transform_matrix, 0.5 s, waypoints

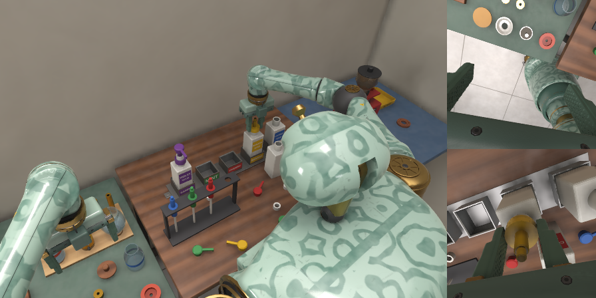R 604 -335 164, 0 -1 -100, -22 -97 1, 36. L 388 339 329, 0 0 -100, -1 -100 0, 110. Base. Camera -65 345 993, 55 -44 -71, -61 -79 2
right matrix: 0.974 -0.225 0.004 0.604 -0.225 -0.974 -0.008 -0.335 0.005 0.007 -1.000 0.164; gripper: 0.036
left matrix: 1.000 -0.008 -0.003 0.388 -0.008 -1.000 -0.003 0.339 -0.003 0.003 -1.000 0.329; gripper: 0.110
base: 0.000 0.000 0.000

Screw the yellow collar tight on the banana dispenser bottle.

right matrix: 0.262 -0.965 -0.002 0.604 -0.965 -0.262 0.008 -0.334 -0.008 0.000 -1.000 0.163; gripper: 0.030
